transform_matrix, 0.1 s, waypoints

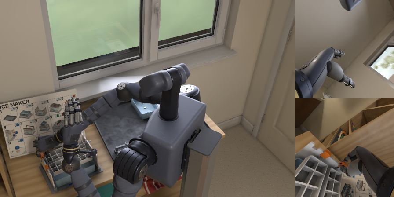R 645 158 148, 42 8 -90, 47 84 29, 2, tips 15 35 124, 16 57 125, 7 45 62, -10 43 56, -22 42 51. L 392 168 589, 73 -49 47, 56 4 -83, 96, tips 15 12 123, 21 -106 124, 4 -106 125, -13 -107 122, -28 -104 102. Base. Camera -403 930 1532, 39 -66 -64, -85 -53 3
right matrix: -0.779 0.466 0.419 0.645 0.542 0.837 0.078 0.158 -0.314 0.288 -0.905 0.148; gripper: 0.002; thumb: 0.015 0.035 0.124; index: 0.016 0.057 0.125; middle: 0.007 0.045 0.062; ring: -0.010 0.043 0.056; little: -0.022 0.042 0.051
left matrix: -0.393 0.556 0.733 0.392 -0.869 0.036 -0.493 0.168 -0.301 -0.831 0.469 0.589; gripper: 0.096; thumb: 0.015 0.012 0.123; index: 0.021 -0.106 0.124; middle: 0.004 -0.106 0.125; ring: -0.013 -0.107 0.122; little: -0.028 -0.104 0.102
base: 0.000 0.000 0.000

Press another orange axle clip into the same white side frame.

right matrix: -0.789 0.473 0.393 0.645 0.524 0.851 0.028 0.159 -0.322 0.228 -0.919 0.147; gripper: 0.000; thumb: 0.017 0.050 0.119; index: 0.018 0.045 0.120
left matrix: -0.397 0.555 0.731 0.393 -0.867 0.034 -0.497 0.168 -0.300 -0.831 0.468 0.589
base: 0.001 0.000 0.000
